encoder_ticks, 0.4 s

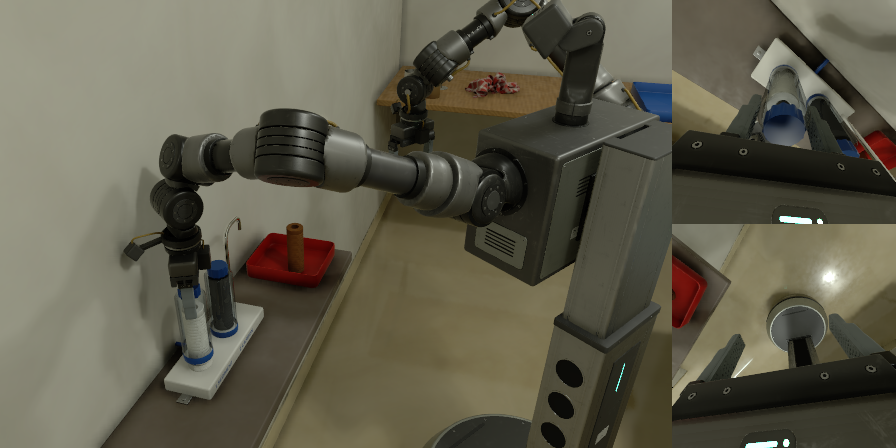R joints 137 -9 -129 102 -36 37 -158, 457 16 234, 0 0 -100, 0 -100 0, 110. L joints -9 117 -16 89 -65 27 155, 340 699 184, 0 0 -100, 88 -48 0, 58. Torso joints 696. Base. Camera -529 1039 854, 68 -54 -49, -62 -79 0
3602,1951,585,3208,1640,2465,254,110,1947,3374,1868,3056,1308,2354,3807,58,696,0,0,2048

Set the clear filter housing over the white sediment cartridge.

3601,1950,584,3207,1640,2466,253,110,1929,3362,1865,3059,1331,2339,3816,48,696,0,0,2048
